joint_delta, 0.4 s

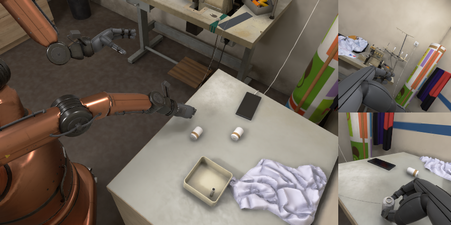R joints -30 95 -20 38 118 -16 -51, 707 172 726, 32 55 -77, 86 -50 1, 11, tips 13 22 105, 13 54 105, 5 36 59, -8 34 53. L joints -3 8 1 145 22 -68 54, 489 213 1064, 93 -35 -11, -36 -93 -6, 81, tips 13 10 103, 18 -89 104, 3 -89 105, -11 -90 102. Torso joints 13. Camera 525 -497 1599, 9 60 -79, 99 -13 1

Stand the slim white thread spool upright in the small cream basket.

R487475486537494507523489t500512496i502488497m500500495r500500497 L500499500501500500500500
